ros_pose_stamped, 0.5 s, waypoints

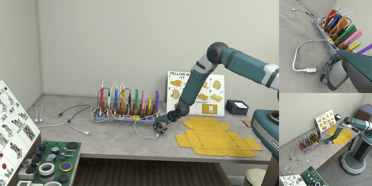R 443 -446 -4, 6 -2 -100, 59 -80 5, 0, tips 18 41 106, 20 52 107, 7 43 68. Base. Camera 695 742 707, -9 -93 -37, -99 6 10
pose: {position: {x: 0.4432, y: -0.4462, z: -0.0041}, orientation: {x: 0.949, y: 0.314, z: 0.024, w: 0.019}}
gripper: {position: 0.0000}
thumb: {thumb_x: 0.0178, thumb_y: 0.0406, thumb_z: 0.1058}
index: {index_x: 0.0196, index_y: 0.0519, index_z: 0.1073}
middle: {middle_x: 0.0066, middle_y: 0.0435, middle_z: 0.0680}
base: {forward: 0.0000, left: 0.0000, turn_left: 0.000}

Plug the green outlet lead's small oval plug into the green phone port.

pose: {position: {x: 0.4474, y: -0.4405, z: 0.0213}, orientation: {x: 0.933, y: 0.359, z: -0.005, w: 0.028}}
thumb: {thumb_x: 0.0178, thumb_y: 0.0355, thumb_z: 0.1060}
index: {index_x: 0.0185, index_y: 0.0586, index_z: 0.1075}
middle: {middle_x: 0.0065, middle_y: 0.0433, middle_z: 0.0740}
base: {forward: 0.0001, left: 0.0000, turn_left: 0.000}
